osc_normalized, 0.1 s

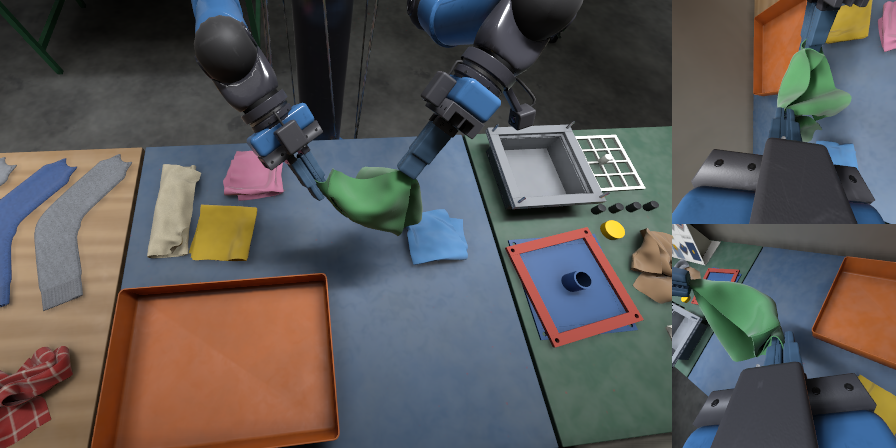R 500 7 279, 51 55 -66, 64 -76 -13, 6. L 498 135 349, 50 -49 -71, -78 8 -61, 2. Base. Camera 738 10 704, -39 5 -92, 0 100 6

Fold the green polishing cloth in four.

[-0.003, -0.017, 0.035, 0.011, 0.056, -0.059, 1.00, -0.001, 0.001, -0.022, -0.018, 0.008, 0.007, 1.00, 0.000, 0.000, 0.000]
